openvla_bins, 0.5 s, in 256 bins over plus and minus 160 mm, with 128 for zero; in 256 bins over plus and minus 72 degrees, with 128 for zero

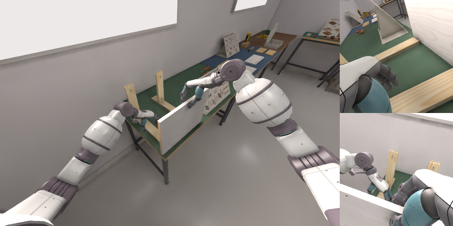R 96 -48 637, -28 81 51, -71 -53 46, 12, tips 21 45 153, 34 78 154, 9 77 154. L -133 96 861, 13 77 63, -71 51 -48, 85, tips 21 -5 153, 34 -111 155, 9 -110 154. Base. Head 2 46. Camera 1537, 0 -69 -72

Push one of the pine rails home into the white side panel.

128 128 129 128 128 128 0 128 128 128 128 128 128 128 128 128 129 128 129 127 128 128 182 128 128 128 128 128 128 128 128 128 128 128 128 128 128
